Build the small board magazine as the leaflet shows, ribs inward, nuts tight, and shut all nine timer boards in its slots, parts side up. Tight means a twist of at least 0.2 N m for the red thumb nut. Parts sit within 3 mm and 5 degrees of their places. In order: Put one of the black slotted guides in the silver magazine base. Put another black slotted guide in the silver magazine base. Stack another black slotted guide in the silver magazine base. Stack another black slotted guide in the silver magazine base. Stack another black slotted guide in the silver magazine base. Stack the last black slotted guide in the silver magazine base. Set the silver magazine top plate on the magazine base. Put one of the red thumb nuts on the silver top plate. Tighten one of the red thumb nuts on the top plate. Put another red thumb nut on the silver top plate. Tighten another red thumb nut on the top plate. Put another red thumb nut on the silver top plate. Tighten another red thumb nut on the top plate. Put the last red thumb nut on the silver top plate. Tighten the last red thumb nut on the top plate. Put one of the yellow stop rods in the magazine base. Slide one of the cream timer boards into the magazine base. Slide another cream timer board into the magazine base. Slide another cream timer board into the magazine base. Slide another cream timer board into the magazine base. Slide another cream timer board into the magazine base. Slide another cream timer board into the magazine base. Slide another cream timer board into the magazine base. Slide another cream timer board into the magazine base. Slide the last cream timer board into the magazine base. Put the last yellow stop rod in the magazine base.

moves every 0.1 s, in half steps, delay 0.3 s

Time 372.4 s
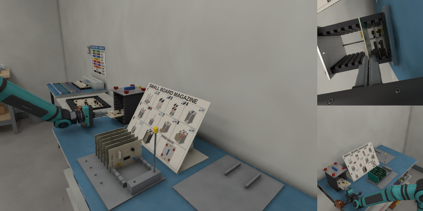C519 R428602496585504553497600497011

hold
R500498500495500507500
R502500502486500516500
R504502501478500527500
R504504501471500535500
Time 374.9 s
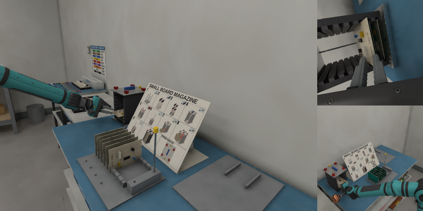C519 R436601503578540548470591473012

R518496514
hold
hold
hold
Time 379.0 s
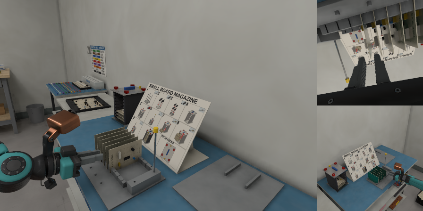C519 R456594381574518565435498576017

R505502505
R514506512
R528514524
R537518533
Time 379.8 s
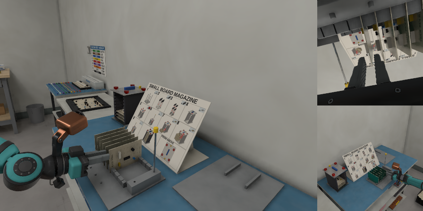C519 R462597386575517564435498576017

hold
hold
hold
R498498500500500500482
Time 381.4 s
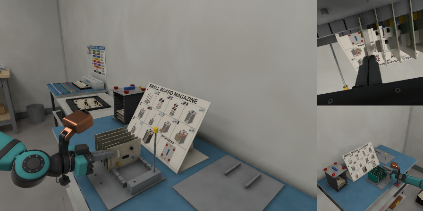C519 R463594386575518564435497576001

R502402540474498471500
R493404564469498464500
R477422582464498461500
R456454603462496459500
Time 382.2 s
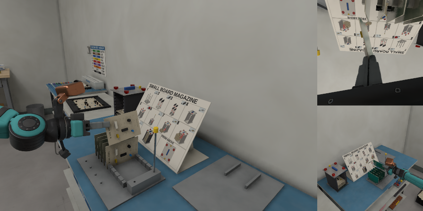C519 R457571401578513561439537570001

R436512604469498470500
R438512602470498472500
R440512602470500472500
R440512604470500472500
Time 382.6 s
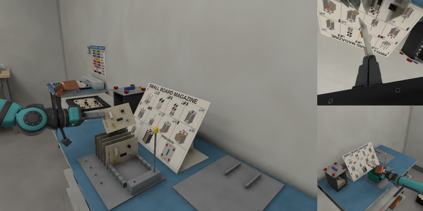C519 R447572421580509560448561560001

R438514606468500472500
R433520613465500469500
R429530623461500467500
R428548630459502465500
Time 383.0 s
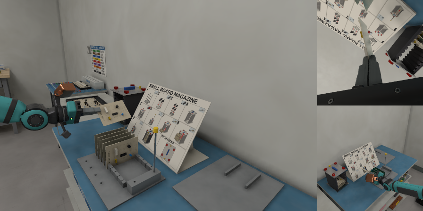C519 R437574438581506558460578548001

R432562629456502464500
R435576624456502464500
R440582620459502465500
R448578602464502471500
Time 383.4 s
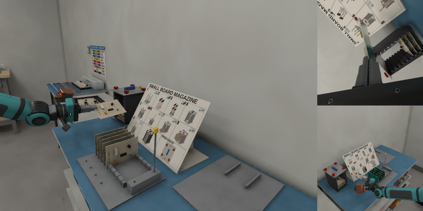C519 R426580458583504556476593529001

R460566585470502476500
R478542560480502485500
R495522539
R503508522495500497500
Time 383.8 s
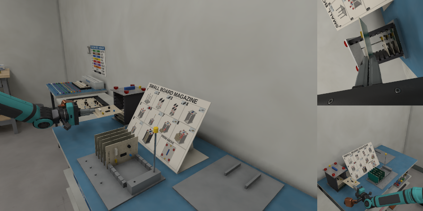C519 R417593477584501554495600507001

hold
hold
hold
hold
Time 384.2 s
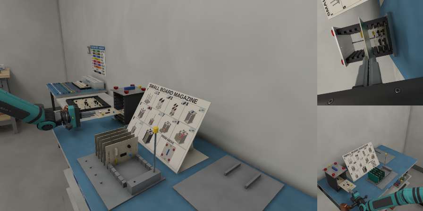C519 R415598484585500553500600500001

R504498499
R507498503
R509498505
R509498507
R509496507
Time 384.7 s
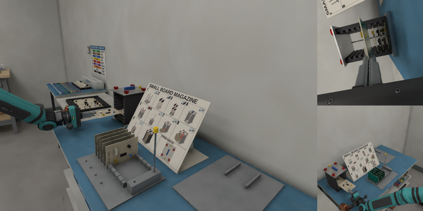C519 R416598485585500553500600500001

R509496507
R509496507
R509498507
R507498505
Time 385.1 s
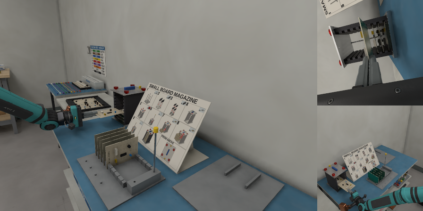C519 R417598486585500553500600500001

hold
hold
hold
R511496507
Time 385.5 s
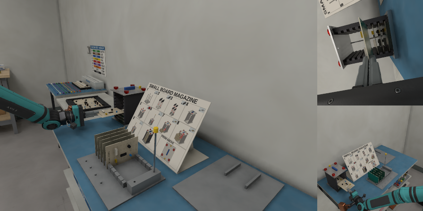C519 R419598487585500553500600500001

R523496519
R544498538
R560498554
R574498564
R579496570
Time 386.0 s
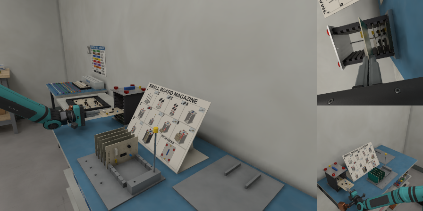C519 R421598489585500553500600500001

R579496570
R576496568
R563496556
R546496542
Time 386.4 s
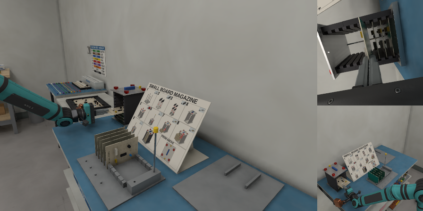C519 R433598500585500553500600500001

R525496523
hold
hold
hold
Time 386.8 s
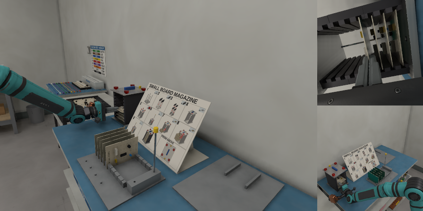C519 R443598509585500553500600500001

R500498498500500500514
R500498498500500500512
hold
hold
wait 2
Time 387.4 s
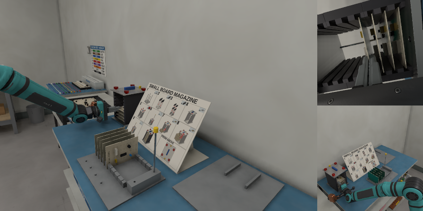C519 R444598510585500553500600500001

hold
R500494498
hold
R500492498
hold
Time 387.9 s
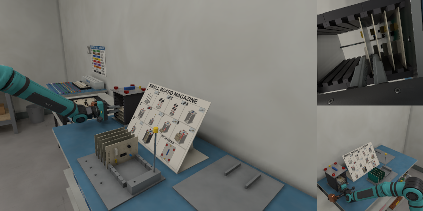C519 R444598510585500553500600500012

R500496498
hold
hold
R490498489
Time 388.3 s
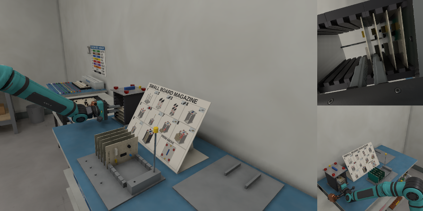C519 R444597510585500553500600500012

R477498479
R453496456
R434496435502500500500
R423496410507498503500
R426498391513498508500
R447496372523498519500
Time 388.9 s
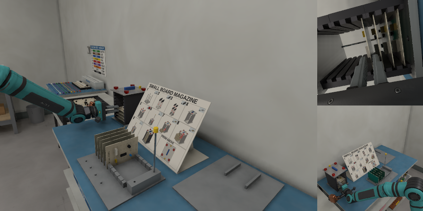C519 R439598506585500553500600500012

R471496357535498529505
R490494348542496536500
R500496342546496540500
R502494342546498540500
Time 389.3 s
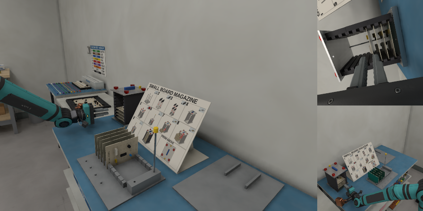C519 R428597488584501554494599508012

R501494340546498540500
R501494340546500542500
R504496342546500542500
R506496346544502542500
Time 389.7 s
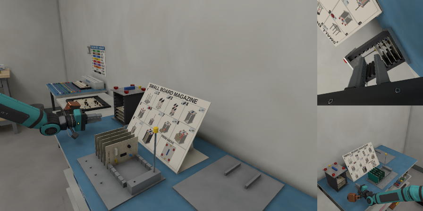C519 R428597462582505557472590533017

R509496351542502540500
R518494358540502539500
R527494365540502539500
R536494372538504537500
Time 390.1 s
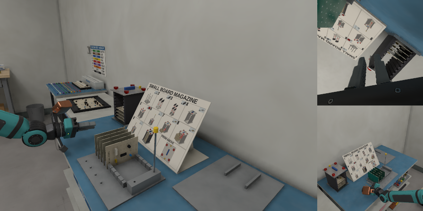C519 R429596437580509560452569554017

R547494376538504537500
R553492377538504537500
R565492376538504539500
R570492379538504541500
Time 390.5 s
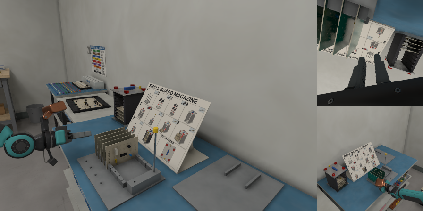C519 R433595415578512562440543567017

R566494394533504536500
R557494415528504528500
R543494447519504520500
R535494477
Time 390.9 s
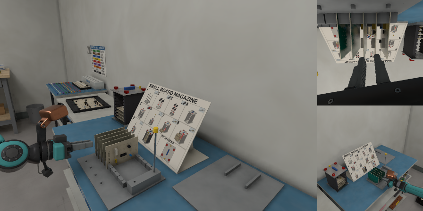C519 R444595395575516564434513574017

hold
hold
R502496500
hold
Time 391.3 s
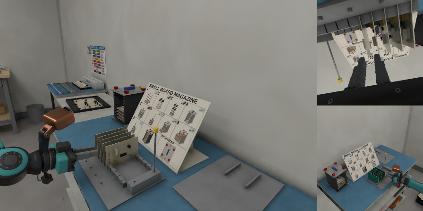C519 R451594386574517564435498576017

hold
R507502505
R514506512
R528514524
R537518533
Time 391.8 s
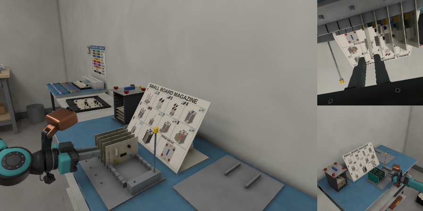C519 R452594386575517564435498576017

R537518533
R530512526
R516504514
hold
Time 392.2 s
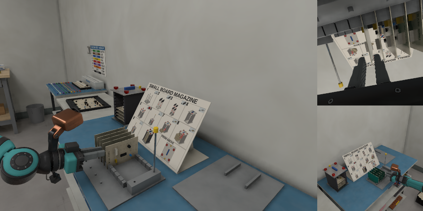C519 R457597391575517564435498576017

R500498502
hold
hold
R498498500500500500482
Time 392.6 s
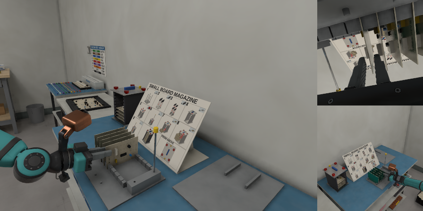C519 R460598393575517564435498576017

hold
hold
hold
hold
hold
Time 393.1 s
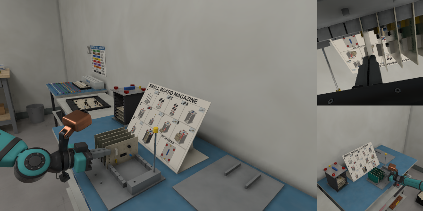C519 R460598393575517564435498576001

R493486495
R488474490
R479460483500500500500
R477452481
R478446487497500496500
R486442498493500493500
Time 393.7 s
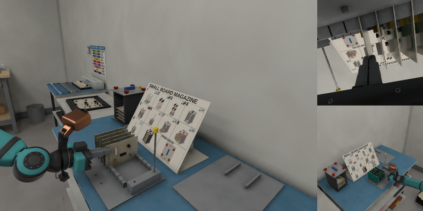C519 R459596392575517564435498576001

R497426519485498482500
R505412538476498473500
R504408558469498466500
R493416576464498463500
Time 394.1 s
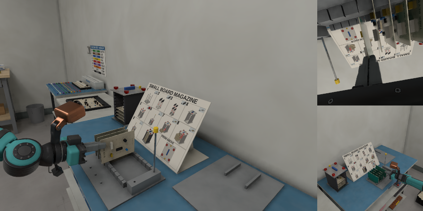C519 R456588391575517564435501576001

R469440593462496461500
R449466606462496459500
R437486608464496461500
R432498605467498464500
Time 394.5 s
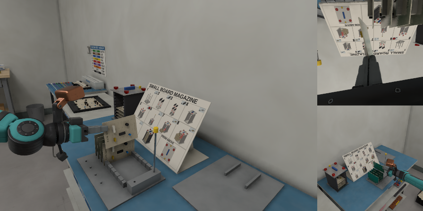C519 R457574401577514562437527573001

R433502598467498468500
R437506596469498470500
R439506594470498472500
R439506594470500472500
